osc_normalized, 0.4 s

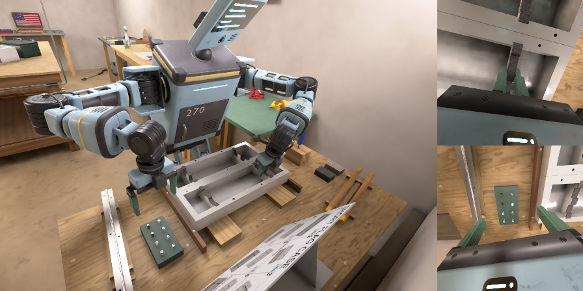R 436 -381 158, 1 0 -100, -17 99 0, 110. L 440 76 63, -24 0 -97, 0 100 0, 14. Base. Camera 887 -519 643, -66 52 -54, 59 81 6

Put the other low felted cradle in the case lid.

[0.000, 0.000, 0.000, 0.000, 0.000, 0.000, -1.00, 0.002, -0.002, -0.024, 0.000, 0.000, 0.000, 0.99, 0.000, 0.000, 0.000]
